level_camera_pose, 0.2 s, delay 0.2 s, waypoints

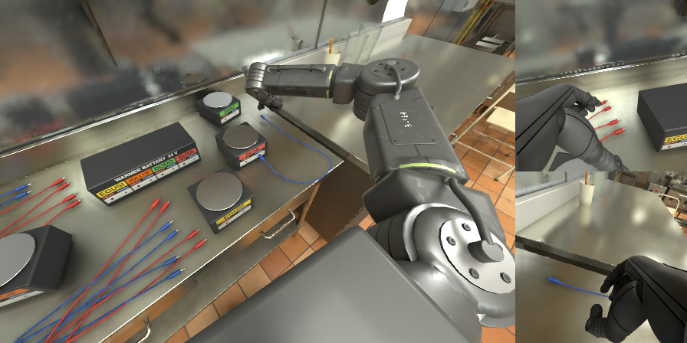R 33 398 626, -28 90 34, 86 8 50, 10, tips 15 24 91, 15 56 92, 5 36 63, -8 34 56, -18 33 50. L -567 342 180, 33 84 43, 77 3 -64, 81, tips 13 10 103, 18 -89 104, 3 -90 105, -11 -90 102, -24 -88 86. Base. Head -30 51. Camera 553, 0 78 63, 100 0 0
R508599407472590534586508550010t500500500i500500500m500500500r500500500l500500500 L358586295533584543577503436081t500500500i500500500m500500500r500500500l500500500 B500500500 E500500

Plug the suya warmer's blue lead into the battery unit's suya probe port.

R509600407l500500499 L359585295533584543577503436081 B536351561
